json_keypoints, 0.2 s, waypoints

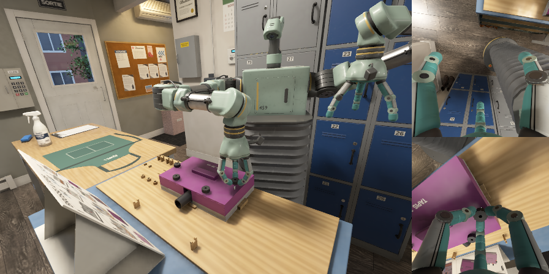R 484 -134 109, 0 -1 -100, 100 8 0, 19, tips 0 -17 146, 15 9 146, -15 9 146. L 343 225 287, 0 0 -100, 21 -98 0, 142, tips 0 82 147, 71 -41 147, -71 -41 147. Base. Camera 1006 -72 445, -91 -25 -34, -24 97 -7
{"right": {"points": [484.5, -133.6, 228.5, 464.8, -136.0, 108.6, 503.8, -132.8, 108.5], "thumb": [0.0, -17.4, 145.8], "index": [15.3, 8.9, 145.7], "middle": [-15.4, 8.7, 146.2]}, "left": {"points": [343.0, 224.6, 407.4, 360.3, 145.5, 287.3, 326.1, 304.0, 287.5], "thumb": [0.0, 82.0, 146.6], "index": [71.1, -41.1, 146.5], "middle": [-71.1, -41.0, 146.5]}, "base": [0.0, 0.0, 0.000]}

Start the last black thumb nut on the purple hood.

{"right": {"points": [484.4, -133.7, 228.6, 472.2, -135.5, 108.6, 496.3, -133.6, 108.6], "thumb": [0.0, -5.4, 139.8], "index": [1.3, -0.1, 137.7], "middle": [1.6, 0.7, 137.2]}, "left": {"points": [343.2, 224.7, 407.3, 360.5, 145.7, 287.2, 326.3, 304.1, 287.4]}}
